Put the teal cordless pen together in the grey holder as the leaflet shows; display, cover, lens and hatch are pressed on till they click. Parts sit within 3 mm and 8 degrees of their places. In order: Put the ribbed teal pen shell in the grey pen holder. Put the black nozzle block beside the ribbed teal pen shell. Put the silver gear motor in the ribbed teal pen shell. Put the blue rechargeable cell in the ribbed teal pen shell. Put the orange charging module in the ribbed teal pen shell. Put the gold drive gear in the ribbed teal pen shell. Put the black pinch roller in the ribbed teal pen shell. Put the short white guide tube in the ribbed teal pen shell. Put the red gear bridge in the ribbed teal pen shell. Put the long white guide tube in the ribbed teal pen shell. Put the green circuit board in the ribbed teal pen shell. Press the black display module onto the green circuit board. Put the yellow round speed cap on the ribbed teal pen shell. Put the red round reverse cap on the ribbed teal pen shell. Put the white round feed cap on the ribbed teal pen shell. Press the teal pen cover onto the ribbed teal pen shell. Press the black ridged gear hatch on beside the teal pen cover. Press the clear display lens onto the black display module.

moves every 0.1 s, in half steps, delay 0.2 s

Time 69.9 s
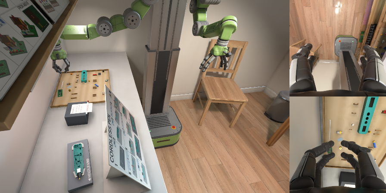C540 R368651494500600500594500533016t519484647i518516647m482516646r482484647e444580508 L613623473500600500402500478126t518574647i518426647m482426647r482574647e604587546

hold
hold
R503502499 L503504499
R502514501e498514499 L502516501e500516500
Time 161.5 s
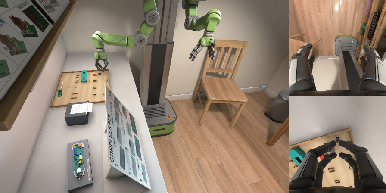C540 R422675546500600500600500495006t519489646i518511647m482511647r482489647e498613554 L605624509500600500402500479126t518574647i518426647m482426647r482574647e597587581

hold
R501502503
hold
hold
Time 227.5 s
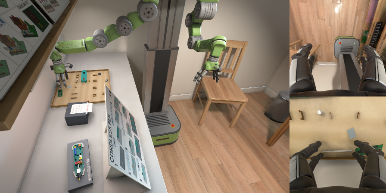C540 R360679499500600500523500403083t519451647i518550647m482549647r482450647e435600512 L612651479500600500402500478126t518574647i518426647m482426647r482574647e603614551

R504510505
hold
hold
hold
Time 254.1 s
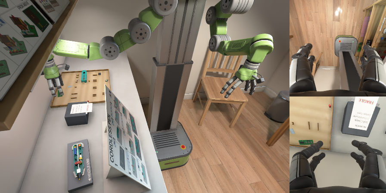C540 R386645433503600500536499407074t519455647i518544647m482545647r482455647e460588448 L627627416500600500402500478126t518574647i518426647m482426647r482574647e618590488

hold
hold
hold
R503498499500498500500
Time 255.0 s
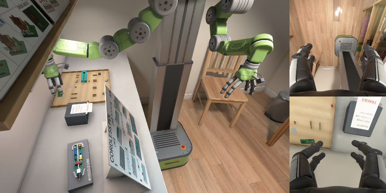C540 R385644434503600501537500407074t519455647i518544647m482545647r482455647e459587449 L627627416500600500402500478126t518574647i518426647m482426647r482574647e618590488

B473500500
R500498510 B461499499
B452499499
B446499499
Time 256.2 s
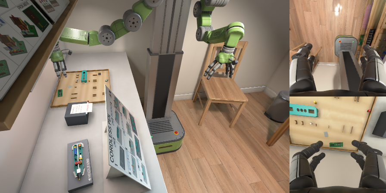C540 R375644476503600500536499407074t519455647i518544647m482545647r482455647e449587490 L617627457500600499402500479126t518574647i518426647m482426647r482574647e608590528

hold
hold
hold
R501500506 L500500507
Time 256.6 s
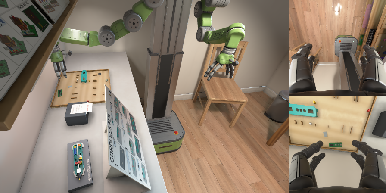C540 R376645475503600501536500407074t519455647i518544647m482545647r482455647e449587490 L617627456500600500402500479126t518574647i518426647m482426647r482574647e608590529

R502510501e498510499 L502510501e500512500
R504524498e498526499 L504526498e500526500
R504538498e500538500 L504542498e500538500
R503548499e500542500 L503552499e500548500
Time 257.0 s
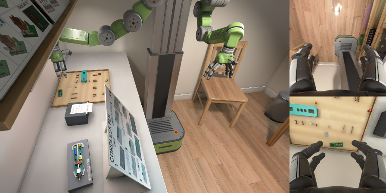C540 R375645476503600500536499407074t519455647i518544647m482545647r482455647e449588490 L617627457500600500402500479126t518574647i518426647m482426647r482574647e608591529

R502550501e500544500 L502552501e500550500
R501548503e498544499 L501548503e500548500
R501544503e498544499 L501546503e500546500
R502540501e500544500 L502544501e500544500
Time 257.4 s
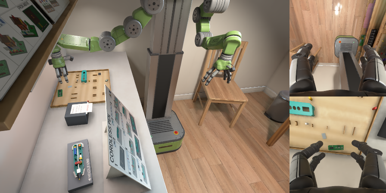C540 R376656476503600501536500407074t519455647i518544647m482545647r482455647e449597490 L617638457500600500402500479126t518574647i518426647m482426647r482574647e608601529

R503540499e500544500 L502542501e500544500
R503542499e500544500 L502544501e500546500
R502542501e498544499 L502544501e500544500
R502540501e497544501 L502542501e500542500
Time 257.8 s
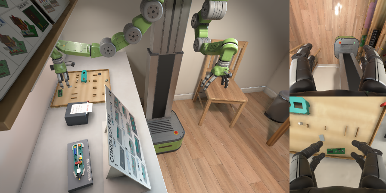C540 R375665476503600501536500407074t519455647i518544647m482545647r482455647e449607490 L617648457500600500402500479126t518574647i518426647m482426647r482574647e608610529

R502532501e498542499 L502534501e500536500
R503520502e498530499 L502522501e501524498
hold
hold
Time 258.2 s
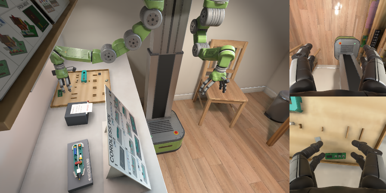C540 R375674476503600501536500407074t519455647i518544647m482545647r482455647e449616490 L617656457500600500402500479126t518574647i518426647m482426647r482574647e608619529

hold
R502500501
hold
R496500502
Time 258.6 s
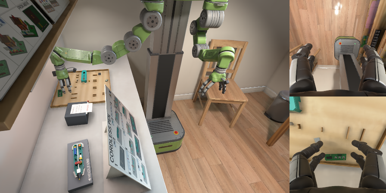C540 R375675476503600501536500407074t519455647i518544647m482545647r482455647e449618490 L617657457500600500402500479126t518574647i518426647m482426647r482574647e608620529

R482498502
R469498503
R467498502
R476500500
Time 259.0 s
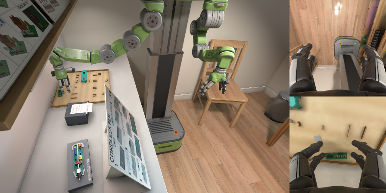C540 R373675476503600501536500407074t519455647i518544647m482545647r482455647e448616490 L617657457500600500402500479126t518574647i518426647m482426647r482574647e608621529

hold
hold
hold
hold
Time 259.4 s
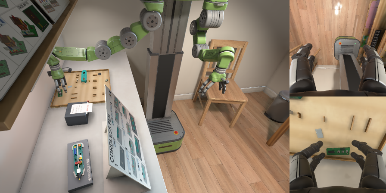C540 R368675476503600501536499407074t519455647i518544647m482545647r482455647e442609490 L617657457500600500402500479126t518574647i518426647m482426647r482574647e608621529

R502498501
hold
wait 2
R502514501
R500528500502500501500
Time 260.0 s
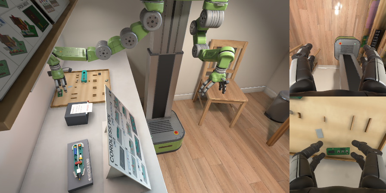C540 R368675476503600501536500407074t519455647i518544647m482545647r482455647e442610490 L617657457500600500402500479126t518574647i518426647m482426647r482574647e608621529

R500532500
R500524500
R502512501499500502500
hold
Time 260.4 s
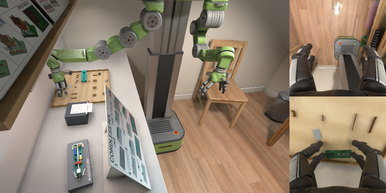C540 R368681476503600501536500407074t519455647i518544647m482545647r482455647e442609489 L617657457500600500402500479126t518574647i518426647m482426647r482574647e608621529

hold
hold
hold
R503500499
R503502499
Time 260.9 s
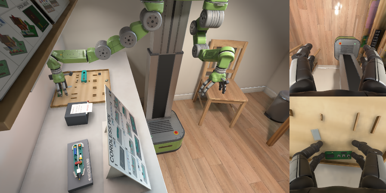C540 R368682476502600501536500407074t519455647i518544647m482545647r482455647e442609489 L617658457500600500402500479126t518574647i518426647m482426647r482574647e608621529

R503502502
R503502502t500503500i500498500m500497500r500503500
Rt500508500i500492500m500494500r500508500
Rt500510500i500490500m500490500r500505500
Rt500505500i500495500m500495500r500505500
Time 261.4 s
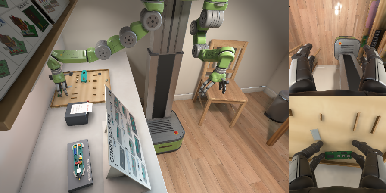C540 R368682476502600501536500407072t519456647i518544647m482545646r482456647e442609489 L617658457500600500402500479126t518574647i518426647m482426647r482574647e608621529

Rt500504500i500496500m500499500r500505500
Ri500497499m500496500r500504500
Rt500506499i500491498m500490499r500510499
Rt500507499i500489498m500486499r500513499
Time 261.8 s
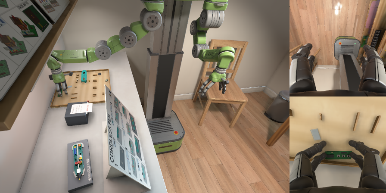C540 R368682476502600501536500407057t519463647i518536647m482541646r482459646e442609489 L617658457500600500402500479126t518574647i518426647m482426647r482574647e608621529

Rt500506499
Rt500497500i500505501m500492500r500506500
Rm500491500r500508500
Rt500495501m500490500r500509500
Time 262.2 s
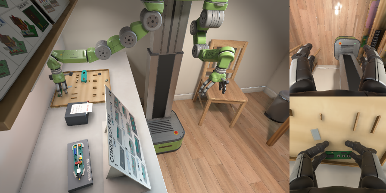C540 R368682476502600501536500407040t519471646i518526645m482542646r482459647e442609489 L617658457500600500402500479126t518574647i518426647m482426647r482574647e608621529

Rm500488500r500510500
Rm500487499r500511499
Rm500486499r500513499
Rm500485499r500514499
R503496502m500483498r500515498
R506486502m500482498r500516498
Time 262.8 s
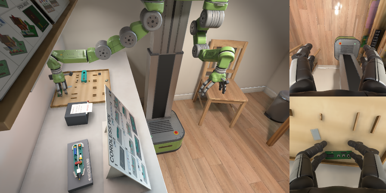C540 R368682476502600501536500407053t519465647i518534646m482541647r482459647e442609489 L617658457500600500402500479126t518574647i518426647m482426647r482574647e608621529

R514474505m500481498r500518498
R524470507m500480497r500519497
R536476508m500479497r500520497
R540484508m500478496r500521496
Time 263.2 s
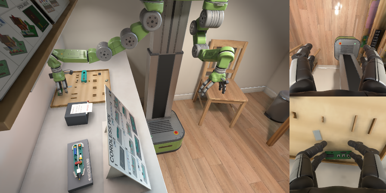C540 R369679476502600501536500407053t519465647i518534646m482541648r482459647e444612490 L617657457500600500402500479126t518574647i518426647m482426647r482574647e608621529

R536490508m500477496r500523496
R527494506m500476495r500524495
R515496506m500475494r500525495
R506498502m500474494r500526494
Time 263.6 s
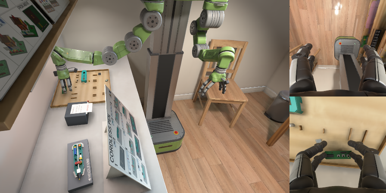C540 R377675478501600501536500407053t519465647i518534646m482540648r482459647e451619491 L617658457500600500402500479126t518574647i518426647m482426647r482574647e608621529

Rm500473494r500527494
Rm500472493r500528493
Rm500471493r500530493
Rm500470492r500531492
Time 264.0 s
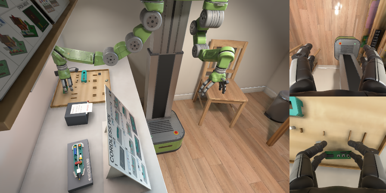C540 R378675478502600501536500407053t519465647i518534646m482540647r482459647e452621491 L617657457500600500402500479126t518574647i518426647m482426647r482574647e608621529

Rm500469492r500532492 L502498501
R502490501m500468491r500533491 L502492501
R502478501m500467490r500534490e500480500 L502480501e500480500
R502462501m500466490r500535490e500464500 L502464501e500466500
R502450501m500465489r500536489e498456499 L503452502e500454500
R503448502m500464489r500537489e497456501 L503450502e500452500
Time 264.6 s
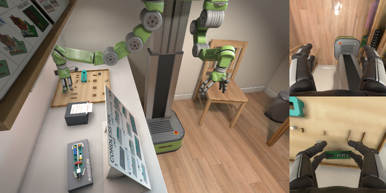C540 R378674478502600501536500407053t519465647i518534646m482541647r482459647e452619491 L617655457500600500402500479126t518574647i518426647m482426647r482574647e608619529

R502450501m500463488r500538488e497454501 L502452501e500452500
R502454501e498454499 L502456501e500456500
R502454501m500462488r500539488e498454499 L502456501e500456500
R502454501m500461488r500540488e500454500 L503454499e500454500
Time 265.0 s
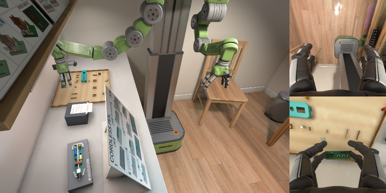C540 R378663478502600501536500407053t519465647i518534646m482541647r482459647e452610491 L617645457500600500402500479126t518574647i518426647m482426647r482574647e608609529

R502454501e500454500 L502456501e500456500
R503454502m500460487r500541487e500454500 L502458501e500458500
R503454502m500459487r500542487e500454500 L502456501e500456500
R502458501e498456499 L502460501e500458500
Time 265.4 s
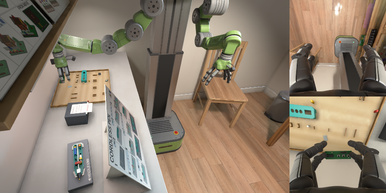C540 R378654478502600501536500407053t519465647i518534646m482541647r482459647e452600491 L617636457500600500402500479126t518574647i518426647m482426647r482574647e608599529

R502470501m500458487r500543487e498462499 L502472501e500468500
R503486499m500457486r500544486e500478500
hold
hold
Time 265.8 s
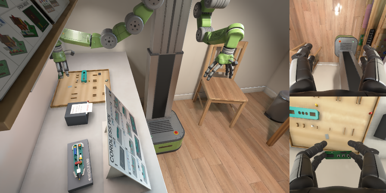C540 R378646478502600501536500407053t519465647i518534646m482541647r482459647e452591491 L617628457500600500402500479126t518574647i518426647m482426647r482574647e608591529

hold
L502498501
hold
B501500500
B502500500
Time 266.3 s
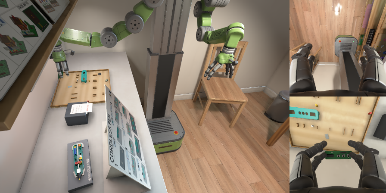C540 R378645478502600501536500407053t519465647i518534646m482541647r482459647e452590491 L617627457500600500402500479126t518574647i518426647m482426647r482574647e608590529

B503500500
L503500499 B504500500
B505500500
B505500500
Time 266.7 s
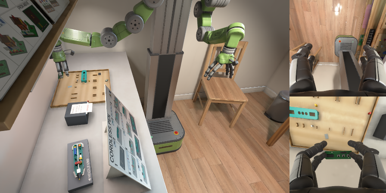C540 R378645477502600501536500407053t519465647i518534646m482541647r482459647e452590491 L617627456500600500402500479126t518574647i518426647m482426647r482574647e608590528

B506500500
B507500500
B508500500
B509500500
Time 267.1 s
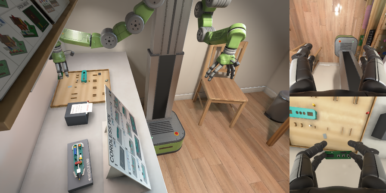C540 R378645475502600501536500407053t519465647i518534646m482541647r482459647e453590489 L618627454500600500402500479126t518574647i518426647m482426647r482574647e609590526

B510500500
B510500500
B511500500
B511500500
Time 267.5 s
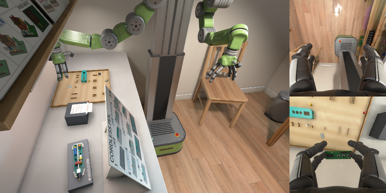C540 R379645472502600501536500407053t519465647i518534646m482541647r482459647e454590485 L618627451500600500402500479126t518574647i518426647m482426647r482574647e609590522

B511500500
B511500500
B511500500
B510499500
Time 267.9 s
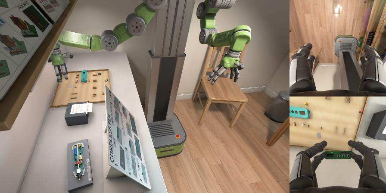C540 R380645466502600501536500407053t519465647i518534646m482541647r482459647e455590480 L619627445500600500402500479126t518574647i518426647m482426647r482574647e610590518

B510499500
R501498503 B510500500
B510500500
B509500500
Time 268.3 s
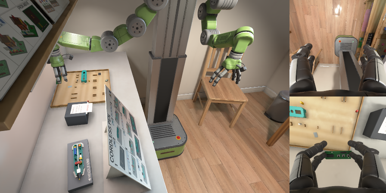C540 R381645463502600501536500407053t519465647i518534646m482541647r482459647e455590476 L620627442500600500402500479126t518574647i518426647m482426647r482574647e611590514

B509500500
B508500500
B507500500
B505500500
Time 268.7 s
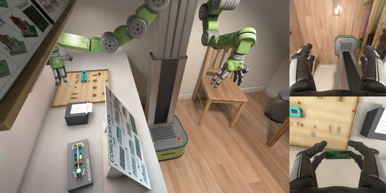C540 R382645458502600501536500407053t519465647i518534646m482541647r482459647e456590472 L621627437500600500402500479126t518574647i518426647m482426647r482574647e612590510

B505500500
B504500500
B503500500
hold
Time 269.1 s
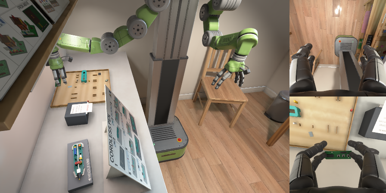C540 R382645456502600501536500407053t519465647i518534646m482541647r482459647e457590470 L621627435500600500402500479126t518574647i518426647m482426647r482574647e613590507

hold
B501500500
B502500500
B504500500
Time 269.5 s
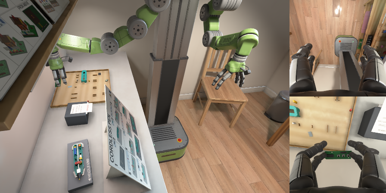C540 R382645455502600501536500407053t519465647i518534646m482541647r482459647e457590469 L622627434500600500402500479126t518574647i518426647m482426647r482574647e613590506

B505500500
B507500500
B508500500
B508500500
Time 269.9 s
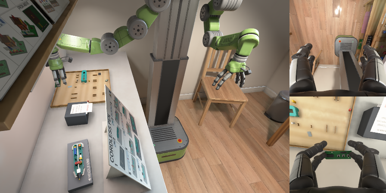C540 R383645454502600501536500407053t519465647i518534646m482541647r482459647e457590467 L622627433500600500402500479126t518574647i518426647m482426647r482574647e613590505

B509500500
B510500500
B511500500
B510500500
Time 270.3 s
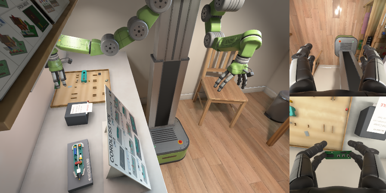C540 R384645450502600501536500407053t519465647i518534646m482541647r482459647e458590464 L623627429500600500402500479126t518574647i518426647m482426647r482574647e614590502

B510500500
B510500500
B511500500
B510500500
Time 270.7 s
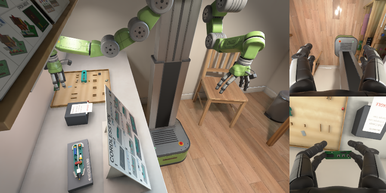C540 R385645446502600501536500407053t519465647i518534646m482541647r482459647e459590460 L624627425500600500402500479126t518574647i518426647m482426647r482574647e615590497

B509500500
B507500500
B506500500
B505500500
